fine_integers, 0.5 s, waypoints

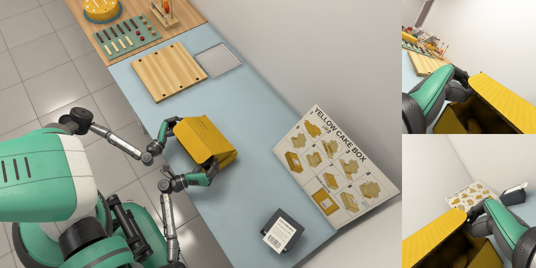R 564 -44 887, 94 30 -14, 33 -87 37, 0, tips 20 39 123, 24 56 127, 6 49 124, -10 43 56, -22 42 51. L 560 176 887, 97 -21 -15, -25 -89 -38, 0, tips 20 -42 123, 25 -58 126, 6 -52 124, -10 -43 56, -22 -42 50. Base. Camera 263 -405 1965, 27 40 -88, 83 -56 -1
56403,-4401,88681,21966,7987,20236,0,1990,3948,12332,2415,5572,12660,563,4932,12403,-1003,4267,5580,-2187,4202,5088,56025,17637,88658,-21931,6834,-19719,0,2007,-4215,12318,2492,-5847,12620,568,-5164,12406,-1020,-4320,5582,-2208,-4177,5046,0,0,0

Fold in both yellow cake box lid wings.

56409,-4140,88496,22038,8164,20145,0,1789,6147,11332,2032,3914,11991,564,4429,12001,-1051,4218,5593,-2113,4116,5171,55430,17475,88585,-22014,7001,-19692,277,2024,-3934,12294,2549,-6025,12632,581,-5440,12413,-1070,-4272,5542,-2153,-4129,5075,0,-6,-2
